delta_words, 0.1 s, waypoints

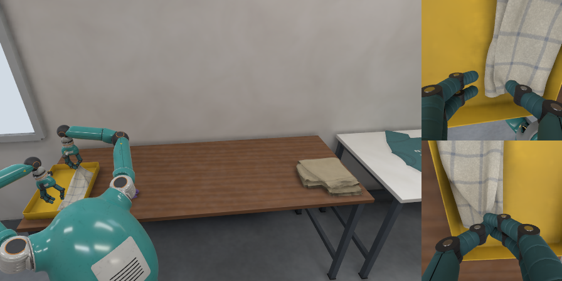R -796 962 1292, 0 100 0, -100 0 -10, 0, tips 0 -5 145, 12 -3 145, -12 4 147. L -814 1012 1074, 20 98 2, 97 -20 10, 37, tips 0 27 145, 12 -26 147, -12 -26 147. Base. Camera 1877, 0 52 85, 100 0 0

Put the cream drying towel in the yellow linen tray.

R right 0 tipaway 0 open 1t500526483i500483490m500476487 L right 9 down 7 near 5 tipleft 4 open 1t500501500i500500500m500500500 B500500500
